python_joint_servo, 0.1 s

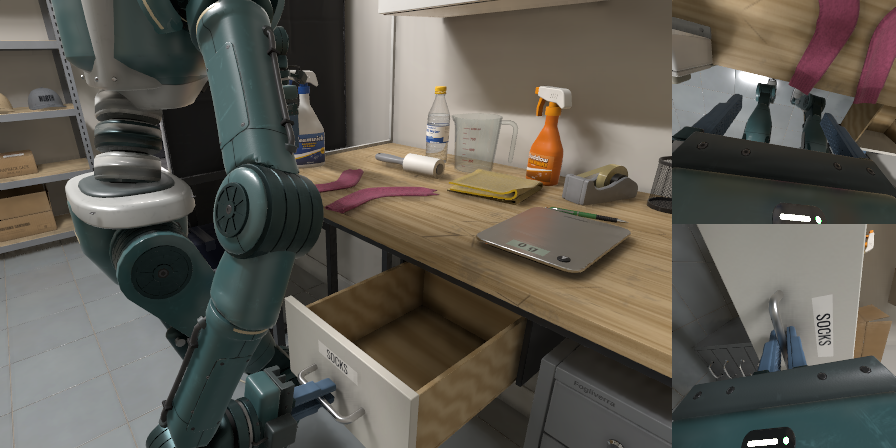R joints -15 43 -100 57 -85 -102 77, 73 -381 650, 98 0 -20, 20 0 98, 10. L joints 76 33 -90 131 -104 91 -82, 292 80 926, 1 -1 -100, 1 -100 1, 110. Torso joints 420. Base. Camera -185 -761 1105, 56 74 -38, 79 -61 -3
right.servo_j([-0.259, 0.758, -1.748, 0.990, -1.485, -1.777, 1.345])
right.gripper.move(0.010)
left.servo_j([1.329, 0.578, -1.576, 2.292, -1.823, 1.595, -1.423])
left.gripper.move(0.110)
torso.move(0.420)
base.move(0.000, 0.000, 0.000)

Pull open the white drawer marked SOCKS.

right.servo_j([-0.275, 0.759, -1.752, 0.987, -1.485, -1.788, 1.355])
right.gripper.move(0.000)
left.servo_j([1.328, 0.578, -1.577, 2.294, -1.824, 1.595, -1.421])
